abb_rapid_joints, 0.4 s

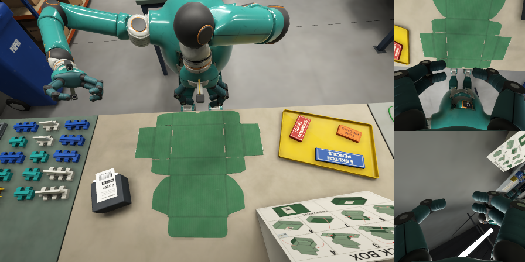R joints 91 117 -56 120 63 12 -73, 559 -274 405, 78 61 12, -48 70 -52, 44, tips 0 -31 129, 12 30 131, -12 30 131. L joints 143 38 -72 54 -71 115 -37, 546 44 338, 0 0 -100, 0 -100 0, 44, tips 0 31 129, 12 -30 131, -12 -30 131. Torso joints 384. Base. Camera 863 71 785, -45 -8 -89, -1 100 -9
T_ROB_R: MoveAbsJ [91.2,117.5,-56.4,119.7,63.3,11.8,-72.7], vmax, fine, tool0;
T_ROB_R: g_MoveTo 44.0;
T_ROB_R: Set_thumb [0.0,-31.3,129.3];
T_ROB_R: Set_index [11.5,29.8,130.8];
T_ROB_R: Set_middle [-11.5,29.8,130.8];
T_ROB_L: MoveAbsJ [143.0,38.0,-72.0,54.1,-71.3,115.0,-36.5], vmax, fine, tool0;
T_ROB_L: g_MoveTo 43.5;
T_ROB_L: Set_thumb [0.0,31.0,129.3];
T_ROB_L: Set_index [11.5,-29.7,130.6];
T_ROB_L: Set_middle [-11.5,-29.7,130.6];
Set_torso [384.4];
Set_base [0.0,0.0,0.0];

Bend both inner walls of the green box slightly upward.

T_ROB_R: MoveAbsJ [94.4,109.6,-53.4,123.0,83.7,-14.7,-87.4], vmax, fine, tool0;
T_ROB_R: g_MoveTo 44.3;
T_ROB_R: Set_thumb [0.0,-31.4,129.4];
T_ROB_R: Set_index [11.5,30.1,130.9];
T_ROB_R: Set_middle [-11.5,30.1,130.9];
T_ROB_L: Set_thumb [0.0,30.8,129.3];
T_ROB_L: Set_index [11.5,-30.0,130.7];
T_ROB_L: Set_middle [-11.5,-30.0,130.7];
Set_base [0.0,-0.1,0.0];
